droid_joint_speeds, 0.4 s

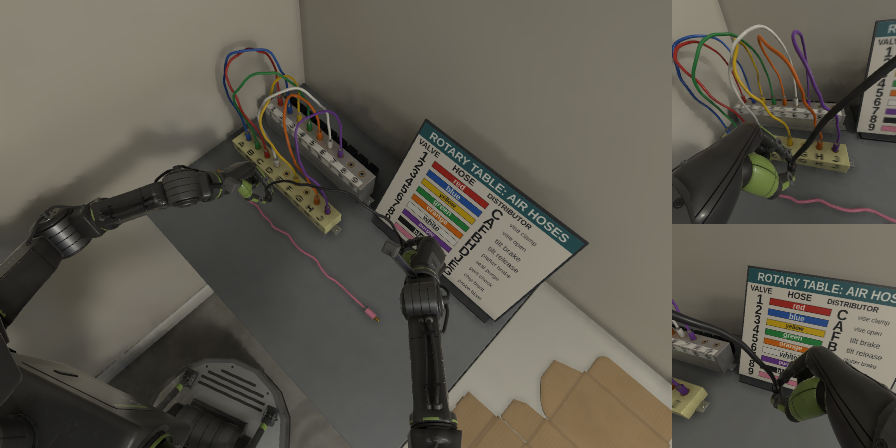R joints 105 72 -115 94 77 -34 67, 576 -382 162, 24 45 -86, 90 -44 2, 2, tips 18 35 124, 21 58 127, 6 45 62, -10 43 56, -22 41 51. L joints 60 17 -57 91 34 -71 76, 591 -30 142, 7 -49 -87, -99 -13 -1, 1, tips 15 -34 124, 24 -55 127, 7 -46 63, -10 -43 56, -22 -42 51. Torso joints 457. Base. Camera 204 -361 1034, 39 15 -91, 38 -92 1

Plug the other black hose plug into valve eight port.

[-0.20, -0.53, 0.21, -0.06, -0.80, -0.23, 1.38, 1.00, 0.000, 0.000, 0.000, 0.000, 0.000, 0.000, 0.000, 0.000, 0.000, 0.000, 0.000, 0.000, 0.000, 0.000, 0.000, -0.06, -0.04, 0.11, -0.16, -0.28, 0.05, 0.33, 1.00, 0.008, -0.003, -0.001, 0.000, 0.000, 0.001, 0.000, 0.000, 0.000, 0.000, 0.000, 0.000, 0.000, 0.000, 0.000, 0.000, 0.000, 0.000, 0.000]
